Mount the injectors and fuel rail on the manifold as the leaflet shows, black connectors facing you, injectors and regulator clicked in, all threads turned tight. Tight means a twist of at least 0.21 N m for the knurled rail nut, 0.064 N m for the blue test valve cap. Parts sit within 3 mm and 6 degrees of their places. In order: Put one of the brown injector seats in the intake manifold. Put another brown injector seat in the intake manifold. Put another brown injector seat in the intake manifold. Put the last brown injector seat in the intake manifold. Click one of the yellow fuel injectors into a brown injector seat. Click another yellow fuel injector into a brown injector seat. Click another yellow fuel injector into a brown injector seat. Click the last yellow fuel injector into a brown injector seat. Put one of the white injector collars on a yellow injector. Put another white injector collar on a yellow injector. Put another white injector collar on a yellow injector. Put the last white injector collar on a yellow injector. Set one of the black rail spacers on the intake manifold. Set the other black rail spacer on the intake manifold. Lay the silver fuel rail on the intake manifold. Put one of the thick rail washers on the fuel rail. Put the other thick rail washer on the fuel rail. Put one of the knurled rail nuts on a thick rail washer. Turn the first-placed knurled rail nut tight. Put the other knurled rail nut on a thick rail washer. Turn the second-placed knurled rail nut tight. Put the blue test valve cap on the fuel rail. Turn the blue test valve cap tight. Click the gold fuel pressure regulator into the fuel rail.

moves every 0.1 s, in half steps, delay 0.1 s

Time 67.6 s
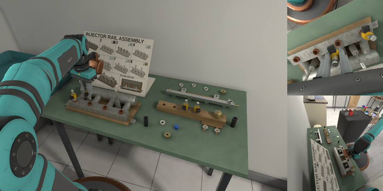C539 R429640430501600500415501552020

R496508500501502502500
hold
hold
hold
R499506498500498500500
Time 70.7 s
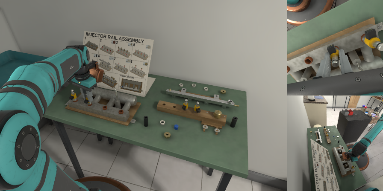C539 R427650431500600500415500552022

hold
hold
hold
R499486498
R499472498
R499454498
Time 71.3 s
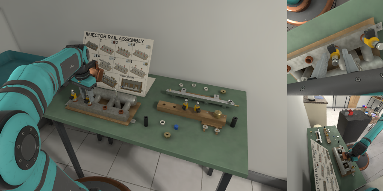C539 R427649431500600500415500552035

R501444497500500500504
R508438498500498500500
R522442494500494500500
R551456488500484500500
R583474479499474498500
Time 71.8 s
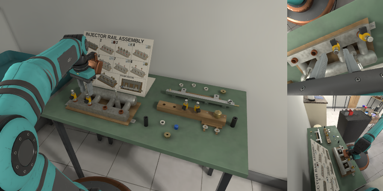C539 R429638430500600500414500551039

R607490474500466500500
R619498469500462500500
R625504467500460500500
R627506470499462498500
R628506476499470498500
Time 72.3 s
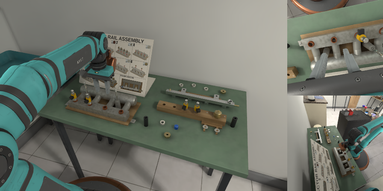C539 R451635425499600500404499529039

R629506481499482496500
R630506489
R631504492499502496500
R631504497500508498500
R632504499500512498500
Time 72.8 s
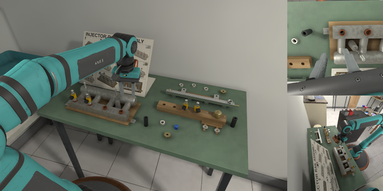C539 R479636422499600500401499516039

R632504499500512498500
R632504498500512498500
R633506500500512498500
R631506500500512498500
R632506499501512498500
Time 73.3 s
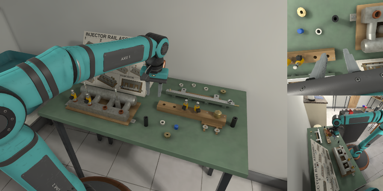C539 R508638422499600500403499525039

R631504499501512498500
R625506499499512498500
R613508500499510498500
R582516500499508498500
R550520497
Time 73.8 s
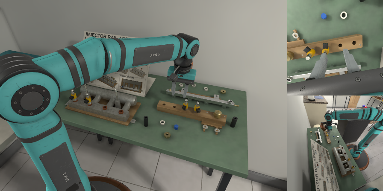C539 R536639422499600500406499533039

R523518498
R508514499
R502508499499500498500
hold
hold
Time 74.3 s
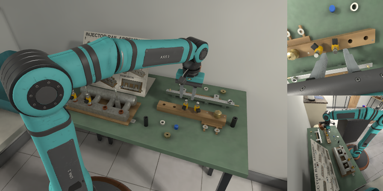C539 R542643422500600500406500535039

hold
R497510499
R497524499
R497542499
R500550500
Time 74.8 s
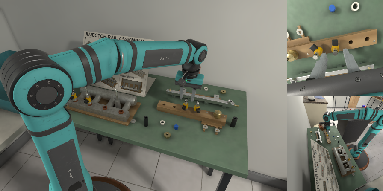C539 R542646422500600500406500535039

R499548498
R499538498
R497526499
R497514499
R500506500
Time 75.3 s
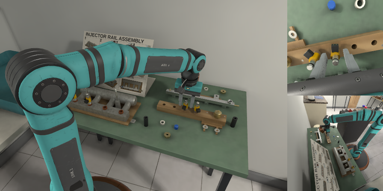C539 R542655422500600500406500535039

R499502498
hold
R497500499500500500460
hold
hold
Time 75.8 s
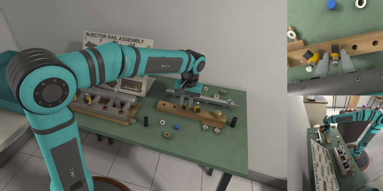C539 R542656422500600500406500535021

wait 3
R499486498
R499472498
R497452499
R491442499
R470442500
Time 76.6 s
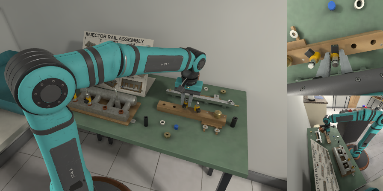C539 R542652422500600500406500535020

R446448499500498500500
R415456500500496500500
R391464500500494500500
R377468500500492500500
R371470501500492500500
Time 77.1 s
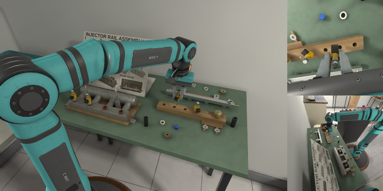C539 R530642422500600500406500533020

R372468501501492502500
R372468501501494502500
R370468500501494502500
R370470499501494502500
R371470500501492502500
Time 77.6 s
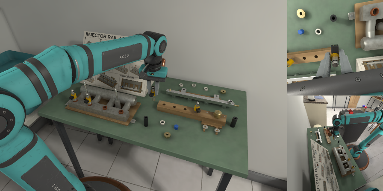C539 R502635422501600500404501528020

R371472499501492502500
R369476500501492502500
R368484500500494502500
R370502500500494502500
R375524500500494502500
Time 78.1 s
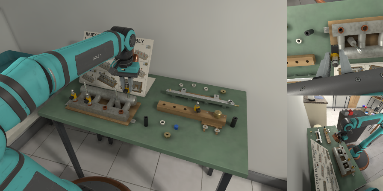C539 R473630423501600500403501522020

R383540499500492502500
R396548501
R425544501500496502500
R455538500
R480526500
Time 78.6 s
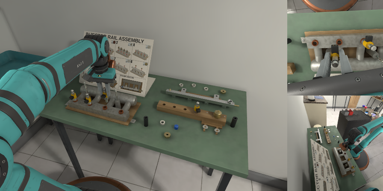C539 R449638423501600500402501518020

R492516499
R498506498
R500502498
hold
hold
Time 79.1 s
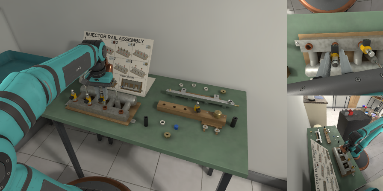C539 R447642423500600500402500518020

hold
R498504498
R498512498
R498514498
R500514498
R500516498
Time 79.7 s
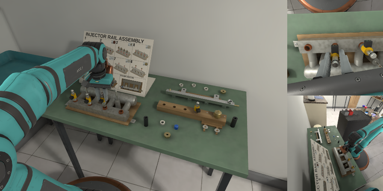C539 R447644423500600500402500518020

R500520498
R498524498
R498526498
R498524498
R500518498
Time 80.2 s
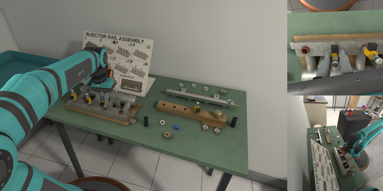C539 R447650423500600500402500518020

R500512498
R500516498
hold
hold
R498512498
R498508498
R498504498
R500502498
R500500498
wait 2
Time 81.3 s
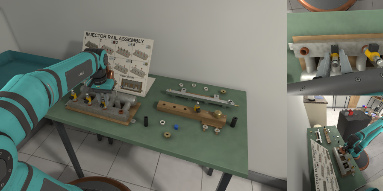C539 R447650423500600500402500518020

R498496498
R498492498
hold
hold
R500492498500498500515
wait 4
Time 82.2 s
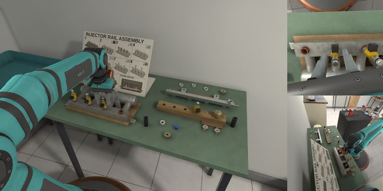C539 R447649423500600500401500517035

hold
R498486498
R498472498
R498452498
R500442498500500500505
R510438498
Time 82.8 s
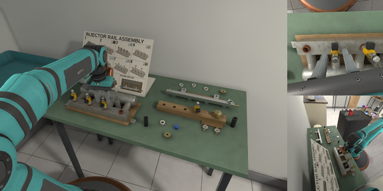C539 R447646423500600500401500517035

R526444498
R556458497
R588476495500498500500
R612490493500496500500
R626498491500494500500
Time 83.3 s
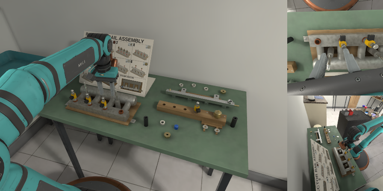C539 R456635423500600500401500516040

R630502491
R632506492500496498500
R634506491500496498500
R634506492499494496500
R634506490
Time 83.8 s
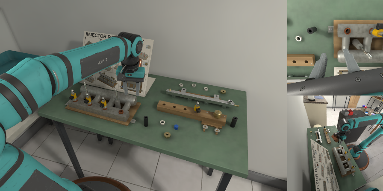C539 R484636421499600500401499513040

R632506492500494498500
R634506491
R634506492498494498500
R634506491
R634506492500494496500
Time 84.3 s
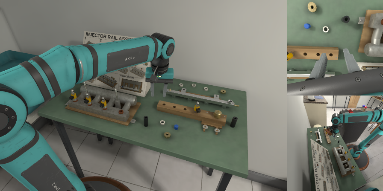C539 R513637420499600501400499509040

R634506493500496498500
R632506492500496498500
R628508491500496498500
R616510492500496498500
R586516495500496498500
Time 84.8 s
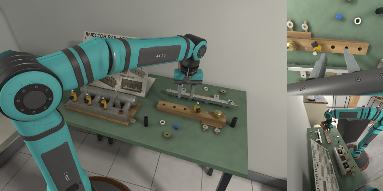C539 R542639418499600500400499506040

R554522497
R524520497
R508514500
hold
R500504500
